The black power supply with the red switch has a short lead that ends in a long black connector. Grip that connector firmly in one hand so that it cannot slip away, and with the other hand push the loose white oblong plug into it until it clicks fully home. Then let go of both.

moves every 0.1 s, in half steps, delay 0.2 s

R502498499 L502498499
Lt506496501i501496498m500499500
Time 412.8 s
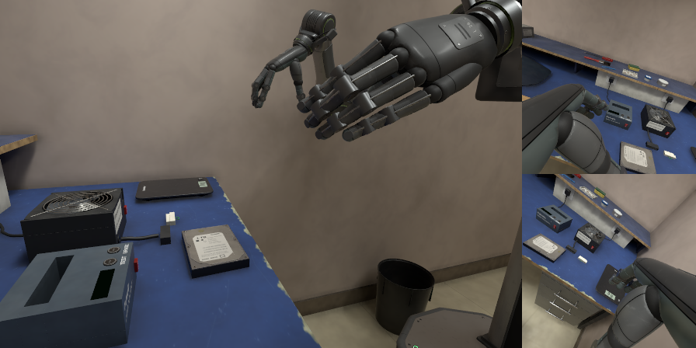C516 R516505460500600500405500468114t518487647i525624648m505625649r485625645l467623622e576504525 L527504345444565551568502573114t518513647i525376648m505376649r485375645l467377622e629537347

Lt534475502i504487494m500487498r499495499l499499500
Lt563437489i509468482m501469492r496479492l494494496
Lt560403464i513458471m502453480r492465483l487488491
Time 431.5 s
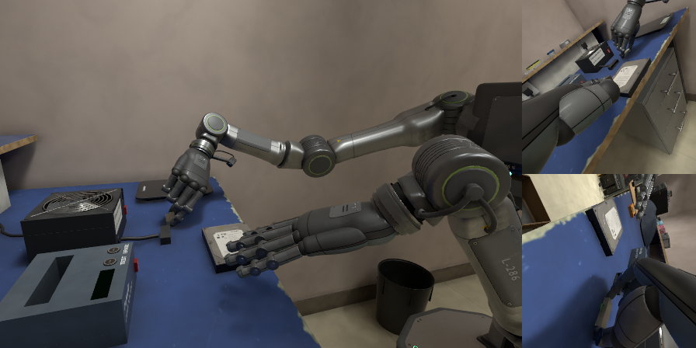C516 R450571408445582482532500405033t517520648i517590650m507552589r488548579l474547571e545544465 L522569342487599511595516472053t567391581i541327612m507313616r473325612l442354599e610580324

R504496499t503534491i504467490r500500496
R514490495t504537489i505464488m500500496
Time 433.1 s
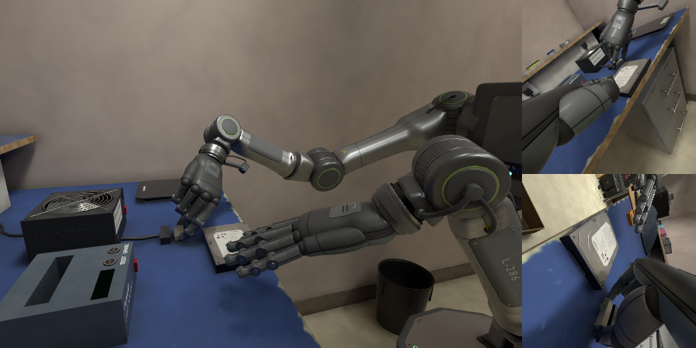C516 R461570389446582481533500405030t517522648i517587649m507554575r488550567l474549561e549552455 L522569342487599511595516472053t567391581i541327612m507313616r473325612l442354599e610580324

hold
R500498500
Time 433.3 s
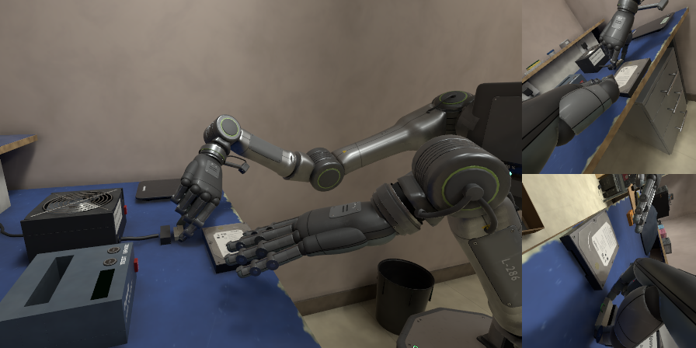C516 R461570389446582481533500406031t517522648i517587649m507554575r488551566l474550561e549552455 L522569342487599511595516472053t566391581i541327612m507313616r473325612l442354599e610580324

Lt502500500
R499496498 Lt503500501
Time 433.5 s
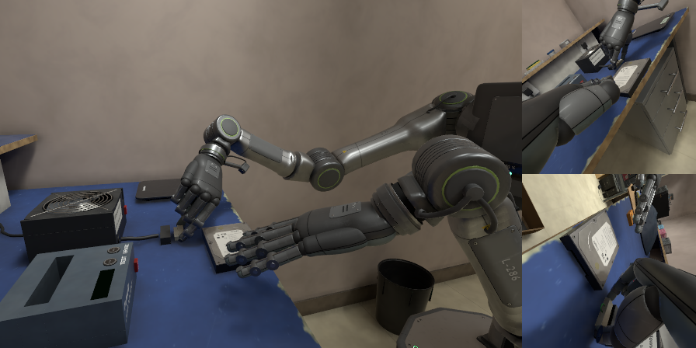C516 R461570389446582481533500406031t517522648i517587649m507554575r488551566l474550561e549552455 L522569342487599511595516472053t566391581i541327612m507313616r473325612l442354599e610580324

R499496498
R497496497 Lt498500500
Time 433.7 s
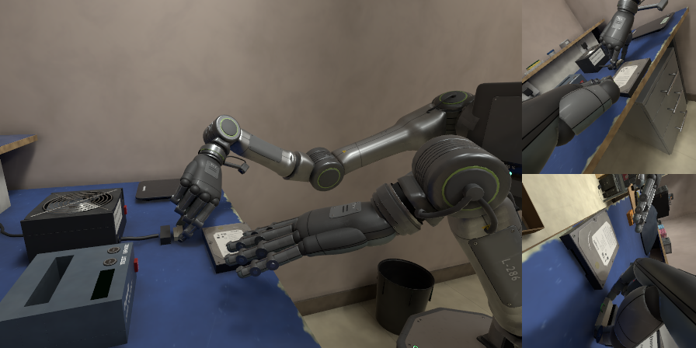C516 R460571389446582481533500406031t517522648i517587649m507554575r488551566l474550561e549552455 L522569342487599511595516472053t567391581i541327612m507313616r473325612l442354599e610580324

R495496497 Lt497501499
R495496497
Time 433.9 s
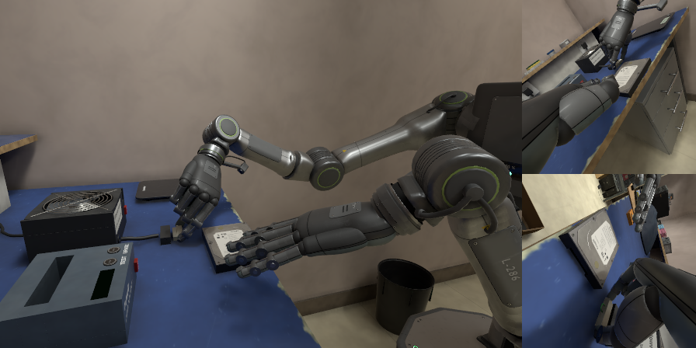C516 R460571389446582481533500405031t517522648i517587649m507554575r488551566l474550561e549551455 L522569342487599511595516472053t568391582i541327612m507313616r473325612l442354599e610580324

R495496497
R495498497
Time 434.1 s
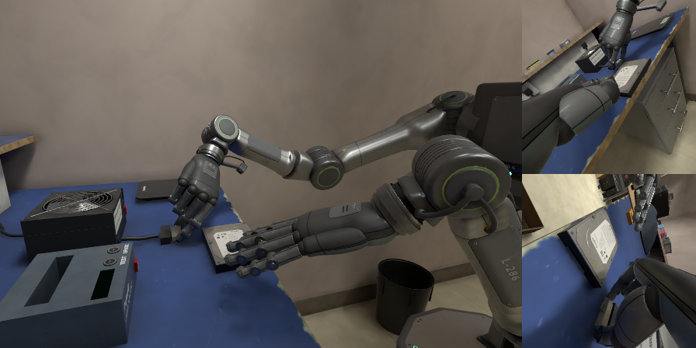C516 R459570389446582481533500406031t517522648i517587649m507554575r488551566l474550561e548550454 L522569342487599511595516472054t566392581i541327612m507313616r473325612l442354599e610580324

R495498497
hold
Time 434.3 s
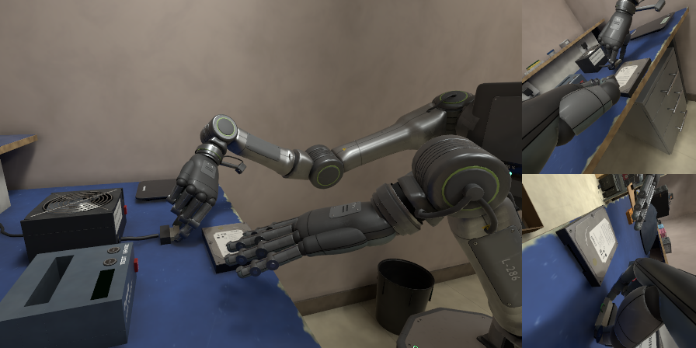C516 R458570388446582481533500406031t517522648i517587649m507554575r488551566l474550561e548549454 L522569342487599511595516472054t565392581i541327612m507313616r473325612l442354599e610580324

hold
hold
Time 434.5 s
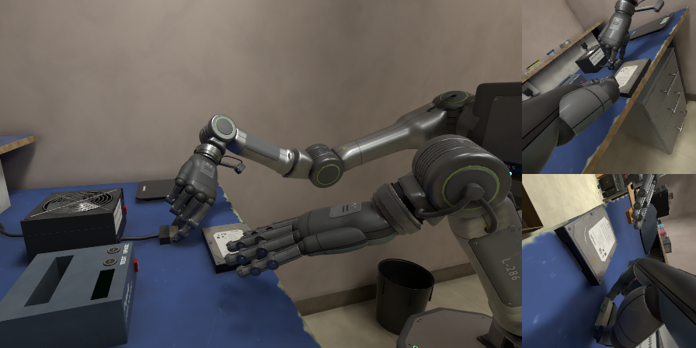C516 R458570388446582481533500405031t517522648i517587649m507554575r488551566l474550561e548548453 L522569342487599511595516472054t565392581i541327612m507313616r473325612l442354599e610580324

R502498500
Rt501538489
hold
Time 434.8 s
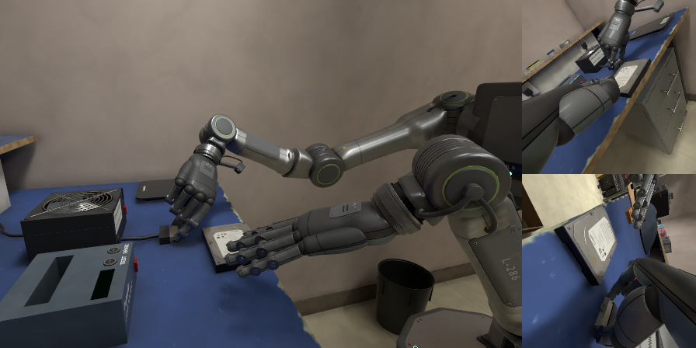C516 R458570388446582481533500405031t517522648i517587649m507554575r488551566l474550561e548548453 L522569342487599511595516472054t565392581i541327612m507313616r473325612l442354599e610580324

Lt501499500
Rt501533492i506468491 Lt502499500
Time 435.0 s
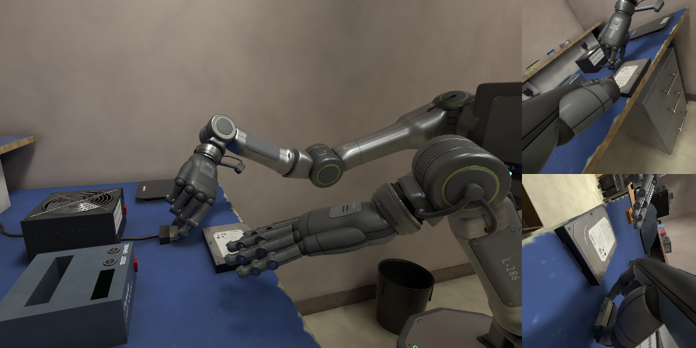C516 R458570388446582481533500405031t517522648i517587649m507554575r488551566l474550561e548549453 L522569342487599511595516472054t565392581i541327612m507313616r473325612l442354599e610580324

R502498499t500514498i502486498 Lt503499501
Rt501500500i499500500
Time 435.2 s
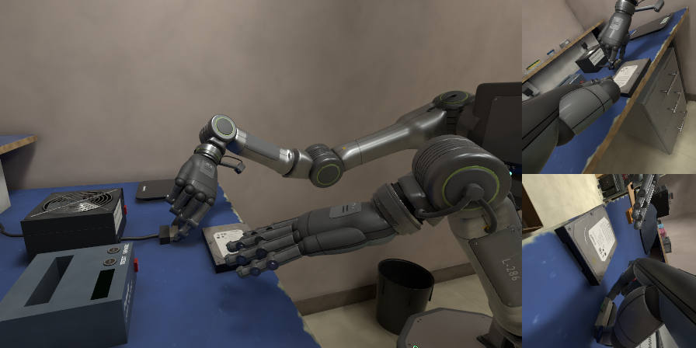C516 R458570388446582481533500405031t517522648i517587649m507554575r488551566l474550561e548549453 L522569342487599511595516472054t566392581i541327612m507313616r473325612l442354599e610580324

Rt500499500i498501500 Lt498501500
hold
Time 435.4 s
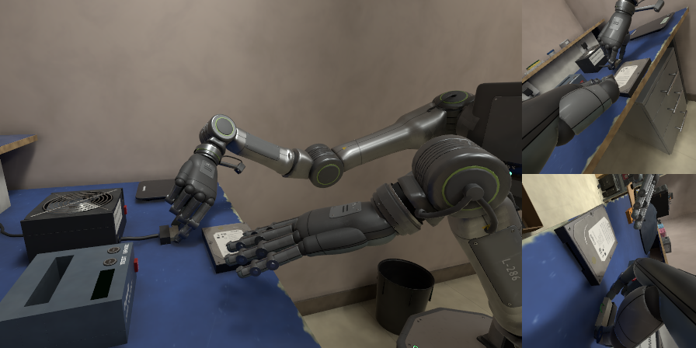C516 R458570388446582481533500405032t517521648i517588649m507554575r488551566l474550561e548549453 L522569342487599511595516472053t568391582i541327612m507313616r473325612l442354599e610580324

Rt500500499i500501500
Rt500499500i500502500
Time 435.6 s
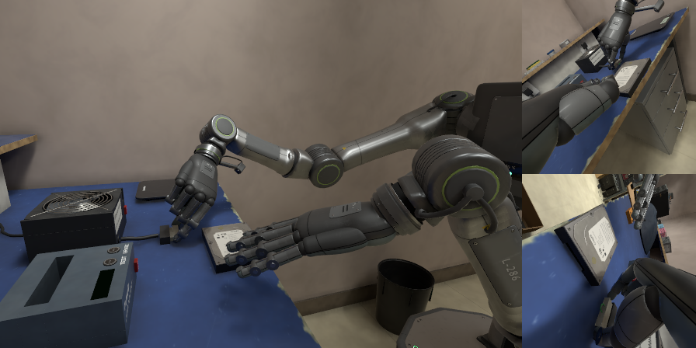C516 R458570388446582481533500405034t517520648i517589649m507554575r488551566l474550561e548549453 L522569342487599511595516472054t566392581i541327612m507313616r473325612l442354599e610580324

Rt500494500i500506500m500499503r500499502l500499502 Lt501499500
Rt501491500i501509500m500499507r500498505l501497503 Lt503499500
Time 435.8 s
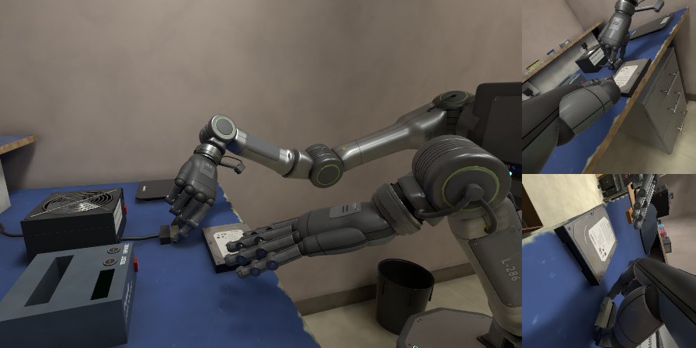C516 R458570388446582481533500405035t517519648i517590649m507554575r488551566l474550561e548549453 L522569342487599511595516472054t565392581i541327612m507313616r473325612l442354599e610580324

Rt501491500i501510500r500496506l501498506
Rt501495500i501506500m500500507r500498507l501499504 Lt499500500
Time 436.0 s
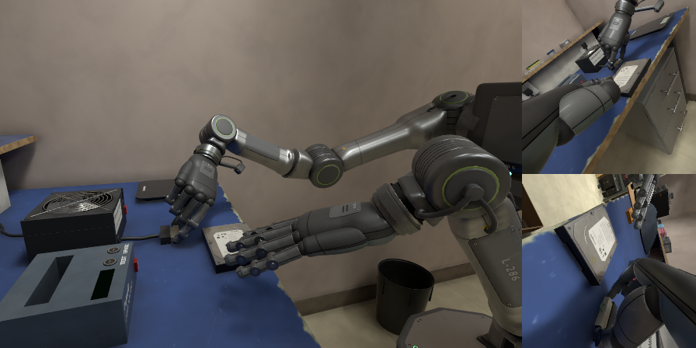C516 R458570388446582481533500405039t517517648i517593649m507553576r488551567l474549562e548549453 L522569342487599511595516472054t566392581i541327612m507313616r473325612l442354599e610580324

Rm500499506r500500505l500500503
Rm500499506r500500505l500500502
